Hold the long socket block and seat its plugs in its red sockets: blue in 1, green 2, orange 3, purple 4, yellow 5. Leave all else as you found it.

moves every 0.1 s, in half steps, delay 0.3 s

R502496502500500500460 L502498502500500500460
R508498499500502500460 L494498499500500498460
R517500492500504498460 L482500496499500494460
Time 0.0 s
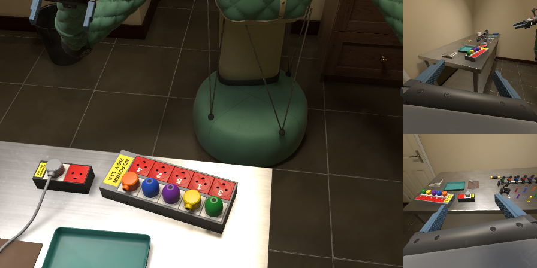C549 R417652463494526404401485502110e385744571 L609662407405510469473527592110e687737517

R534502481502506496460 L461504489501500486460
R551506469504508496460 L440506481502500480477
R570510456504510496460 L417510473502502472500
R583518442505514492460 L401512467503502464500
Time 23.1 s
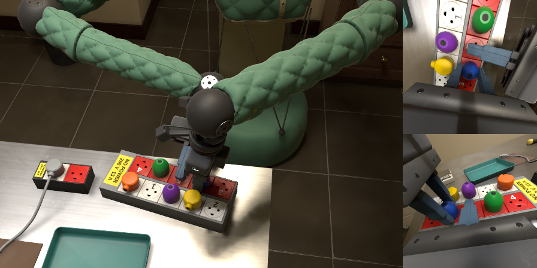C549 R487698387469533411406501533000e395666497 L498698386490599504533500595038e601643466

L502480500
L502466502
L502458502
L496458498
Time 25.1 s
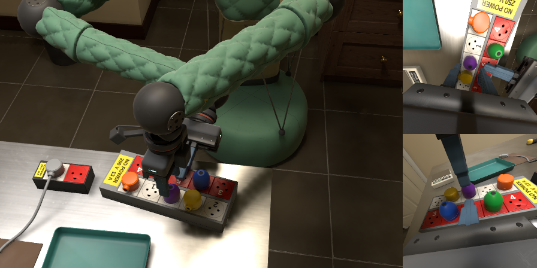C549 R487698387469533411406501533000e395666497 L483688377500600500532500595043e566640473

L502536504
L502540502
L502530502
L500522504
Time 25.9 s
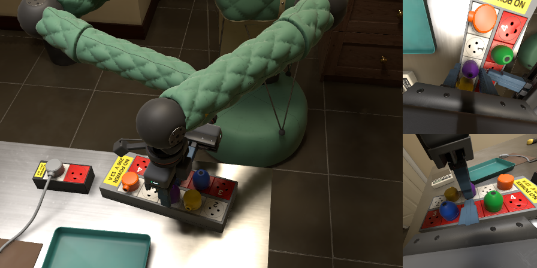C549 R487698387469533411406501533000e395666497 L483698377500600500533500595043e567646472

hold
hold
hold
hold
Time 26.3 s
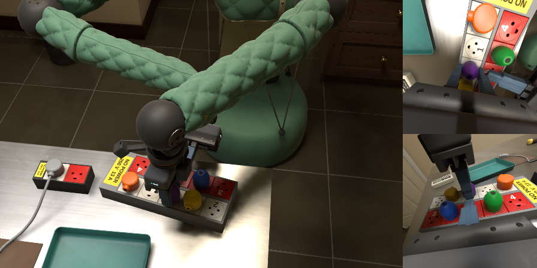C549 R487698387469533411406501533000e395666497 L483698377500600500533500595035e567646472

hold
L502488502
L502478502
L502462504
L504446504498502502500
L504432504498516502500
L502438504498536502500e459480518
L497460508500564500500e459488518
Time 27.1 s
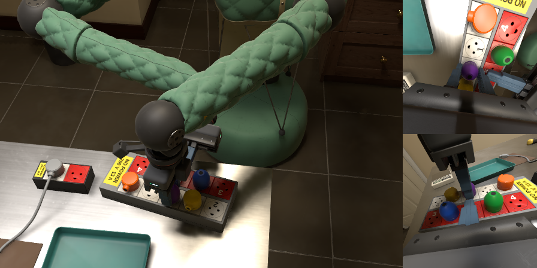C549 R487698387469533411406501533000e395666497 L483697377501600501533499594035e567645472

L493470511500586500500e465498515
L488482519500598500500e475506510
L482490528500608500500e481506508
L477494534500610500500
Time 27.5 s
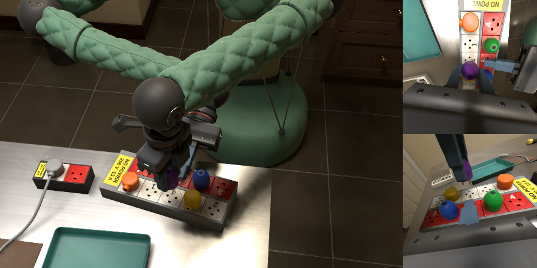C549 R487698388469533411406501533000e395666497 L483685378500600500558500581035e565639474

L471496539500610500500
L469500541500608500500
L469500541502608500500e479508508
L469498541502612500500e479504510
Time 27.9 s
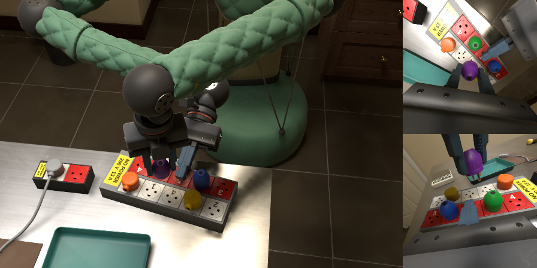C549 R487698387469533411406501533000e395666497 L478682383500600500599500516035e566637474

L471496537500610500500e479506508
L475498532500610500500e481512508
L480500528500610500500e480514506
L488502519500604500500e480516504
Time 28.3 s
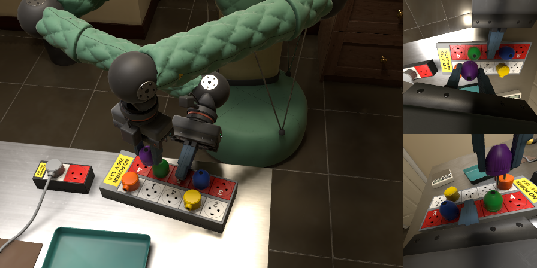C549 R487698387469533411406501533000e395666497 L471682391500600500578500438035e567637474

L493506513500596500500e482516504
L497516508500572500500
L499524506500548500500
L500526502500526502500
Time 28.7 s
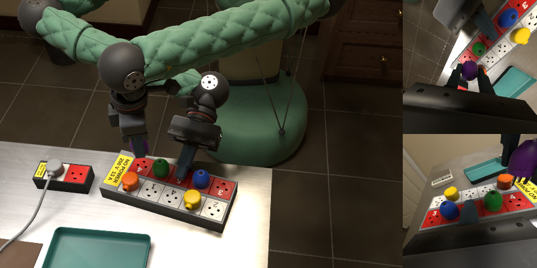C549 R487698387469533411406501533000e395666497 L466683397500600500507500400035e567638474

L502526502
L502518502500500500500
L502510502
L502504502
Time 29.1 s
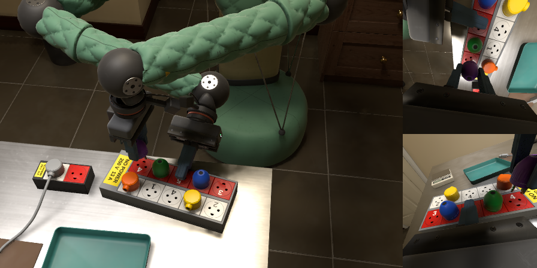C549 R487698387469533411406501533000e395666497 L465688398500600500468500405035e567641473

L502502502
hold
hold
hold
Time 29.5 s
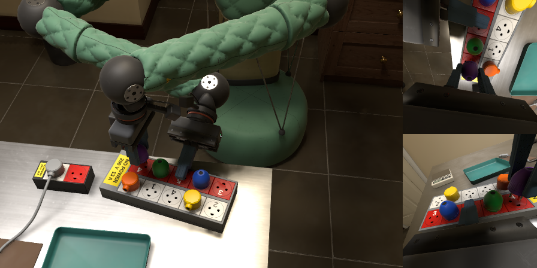C549 R487698387469533411406501533000e395666497 L465691398500600500468500405035e568643472

L502500502505502512500
L502500502508502523500
L504502500508500523500
L502500502506500518500e513518493
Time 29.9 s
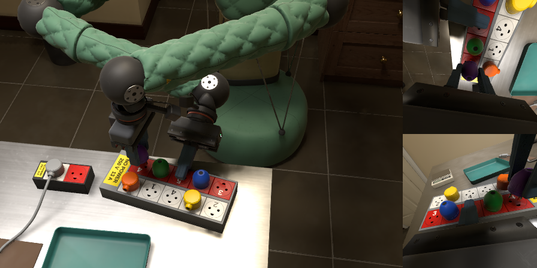C549 R487698387469533411406501533000e395666497 L465691398499600500468500405035e568643472

L500502502503500510500
L500506502
L500508502
L502508502
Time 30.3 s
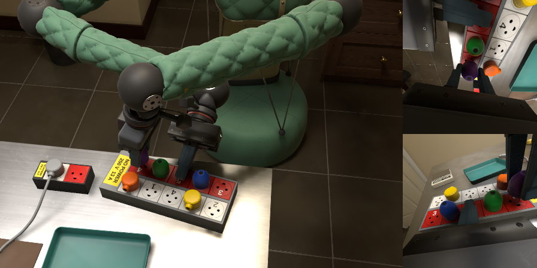C549 R487698387469534411406501533000e395666497 L465692398484599505467500406035e576647469

L504510502
L504516500
L502524502502500500500
L502530502
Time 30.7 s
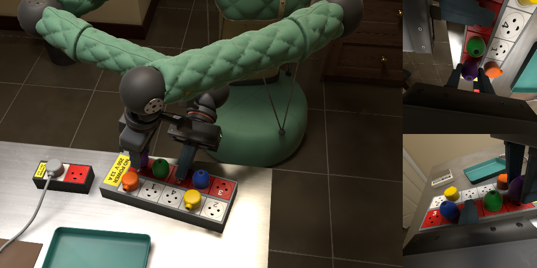C549 R487698387469533411406501533000e395666497 L465694398484599505467500406035e576648469

L502532502
L502538502
L502534502
L502526502
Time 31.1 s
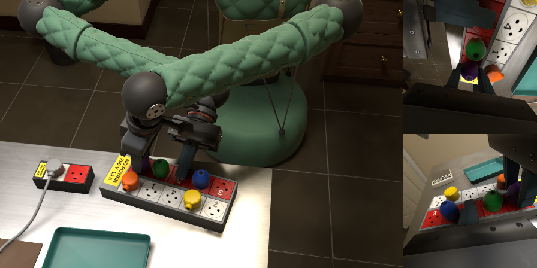C549 R487698387469534411406501533000e395666497 L465697398483598506467500406035e577650469

hold
hold
L502508502
L502494502
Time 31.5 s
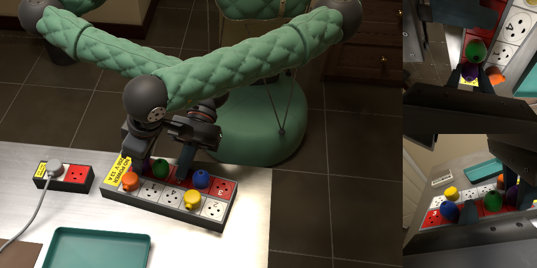C549 R487698387469533411406501533000e395666497 L465699398483598506467500406035e576652469

L502490502
Le486494505
hold
hold
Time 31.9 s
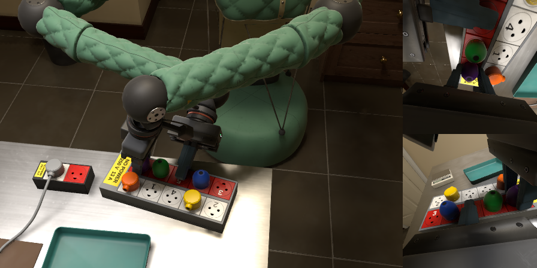C549 R487698387469533411406501533000e395666497 L465699398483598506467500406036e577652469

L502490502500500498510
L502490502500500498508
hold
hold
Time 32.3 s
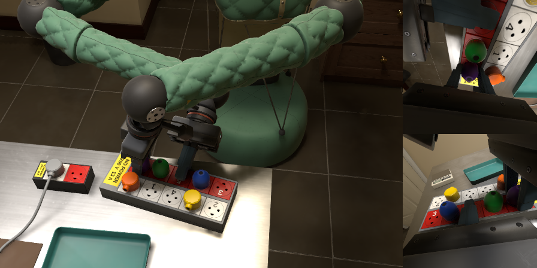C549 R487698387469533411406501533000e395666497 L465699398484598506467500406038e577650469

L502500502
L502486502
L502470502
L500456502
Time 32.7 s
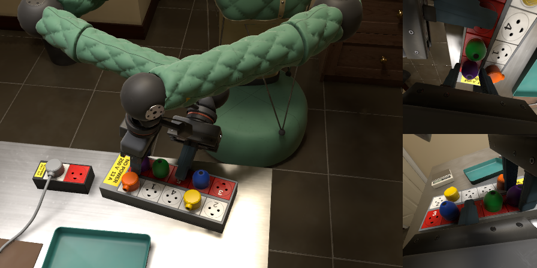C549 R487698387469533411406501533000e395666497 L465697398484599506467500406044e576650469

L500454500500500502500
L497464492500500504500
L494480478503500508506
L487488461505500516500
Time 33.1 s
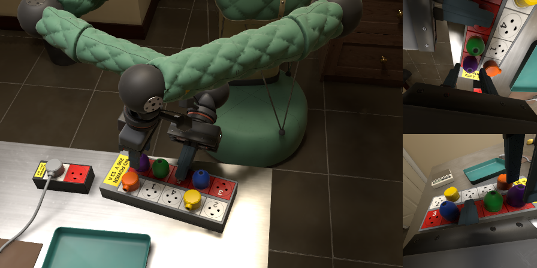C549 R487698387469533411406501533000e395666497 L465689398484598506467500406044e575646470

L484492451506500520500
L486498457505500516500
L491504469503500512500
L494506482501498508500
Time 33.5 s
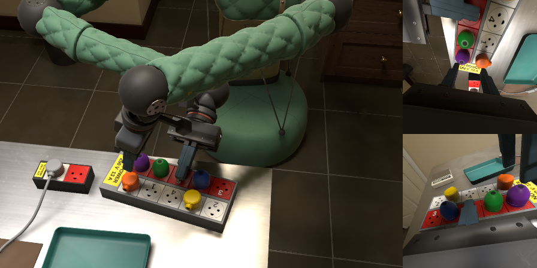C549 R487698387469533411406501533000e395666497 L463686391476597509467501406050e570647471

L501504492500498504500
L502500500500500502500
hold
hold
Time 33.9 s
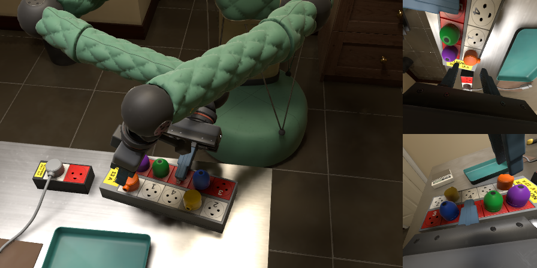C549 R487698387469533411406501533000e395666497 L460688384468594512468501405050e558649475

hold
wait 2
L507498505
hold
hold
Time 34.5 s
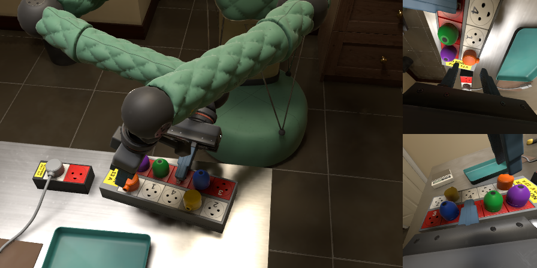C549 R487698387469533411406501533000e395666497 L460688384468594512467501406050e558649475

hold
L503514506
L503530506
L505538506
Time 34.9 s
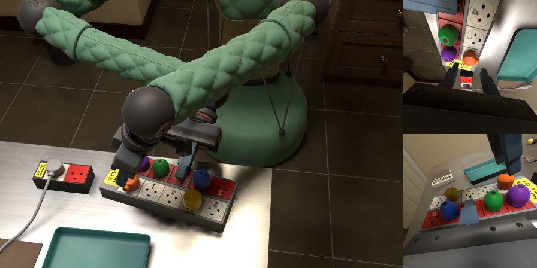C549 R487698387469533411406501533000e395666497 L460688384468594512467501406050e559649475

L505536506
L504526504
L502516504e484508505
Re500512496 L502506504e483502510
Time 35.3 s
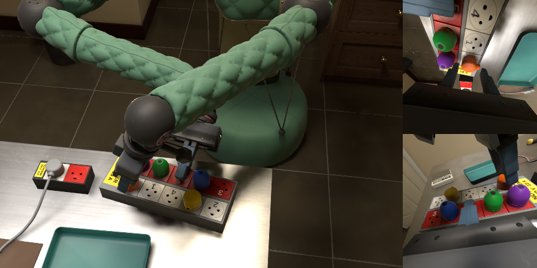C549 R487698387469533411406501533000e395666497 L460695384468594512467500406050e561653474

hold
L502500504500500500500
L502494504498500500460
L506500503500500500460
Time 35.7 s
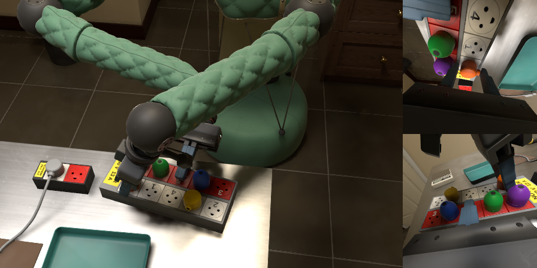C549 R487698387469533411406501533000e395666497 L460698385468594511467500406050e561654474

L504500504500500502460
L502500504500500500490
L504500504500500500490
L502500504500500500490
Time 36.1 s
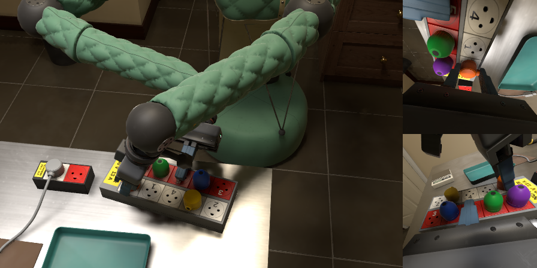C549 R487698387469533411406501533000e395666497 L460698384468594511467500406042e562654473

hold
hold
hold
hold
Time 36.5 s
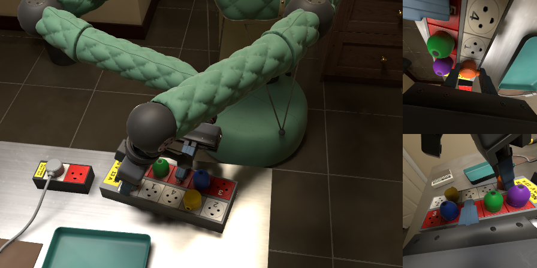C549 R487698387469533411406501533000e395666497 L460698384468594511467500406042e562654473

L504500504
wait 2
L504490504
L505480506
L505464506
L505448506500496500500
L505432506504482496500
L508438505507466491500e448458525
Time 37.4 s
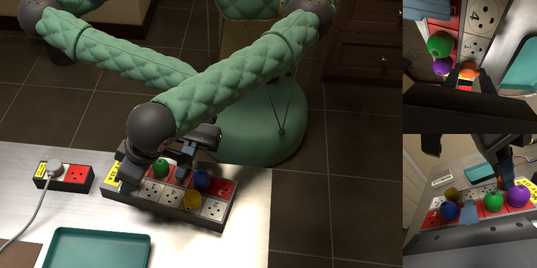C549 R487698387469533411406501533000e395666497 L460697384468594511467500406042e562653473

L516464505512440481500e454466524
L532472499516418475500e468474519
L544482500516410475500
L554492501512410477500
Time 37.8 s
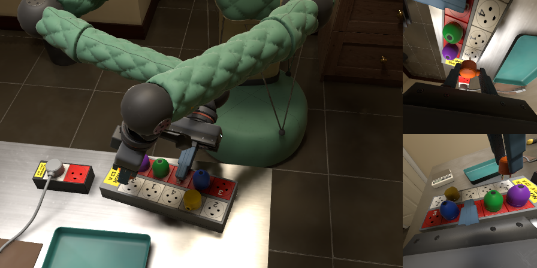C549 R487698388469533411406501533000e395667497 L461686385471595509486505401042e559644475

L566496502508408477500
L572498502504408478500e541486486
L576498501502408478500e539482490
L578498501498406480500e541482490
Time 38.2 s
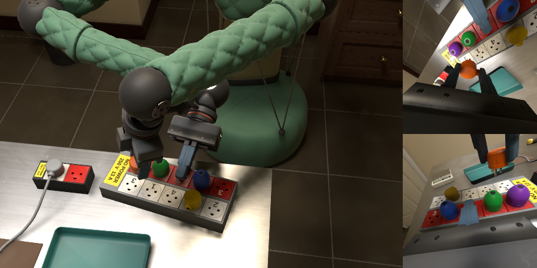C549 R487698388469534411406501533000e395666497 L471682384485599504553511416042e568639473

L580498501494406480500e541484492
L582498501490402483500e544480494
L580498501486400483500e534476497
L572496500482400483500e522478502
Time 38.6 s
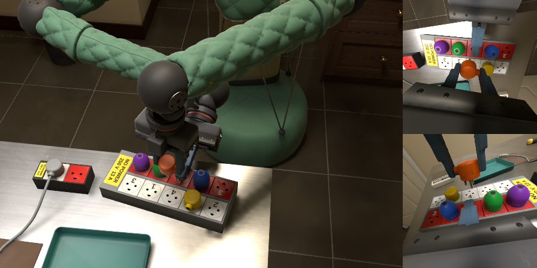C549 R487698388469534411406501533000e395666497 L485682384499600499592501462042e578634471

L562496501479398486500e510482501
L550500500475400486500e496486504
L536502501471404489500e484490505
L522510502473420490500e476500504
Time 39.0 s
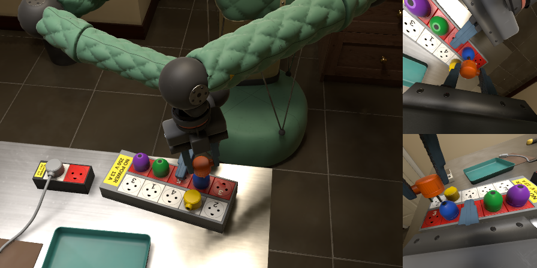C549 R487698388469534411406501533000e395666497 L503682384516598493588488545042e591625470

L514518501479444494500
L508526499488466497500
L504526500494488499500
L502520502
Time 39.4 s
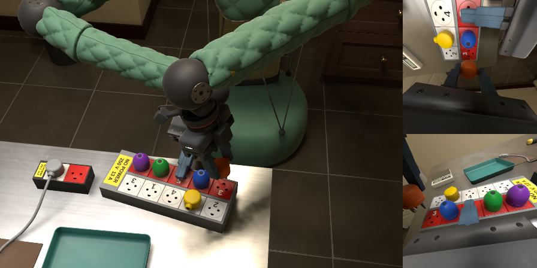C549 R487698388469534411406501533000e395666497 L510684384530595489542497591042e590622471

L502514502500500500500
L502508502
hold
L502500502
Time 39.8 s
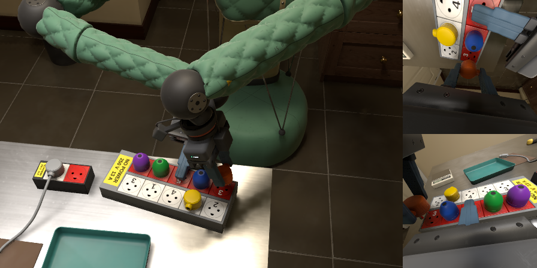C549 R487698387469533411406501533000e395666497 L511690384532594488533500595042e590624471

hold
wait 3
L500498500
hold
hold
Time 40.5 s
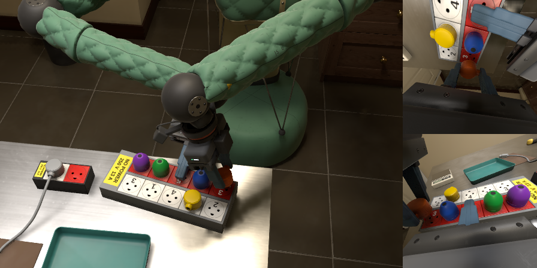C549 R487698387469533411406501533000e395666497 L511691384532594489533500595042e590625470

hold
L500498500503500506500
L500500500503500512500
L502502502505500516500
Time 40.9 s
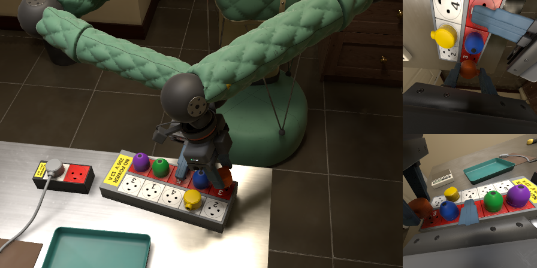C549 R487698387469533411406501533000e395666497 L511691383532594489533500595042e590625471

L500502502505500516500
L498500502505500514500
L498498502503500510500e498512496
L500500502
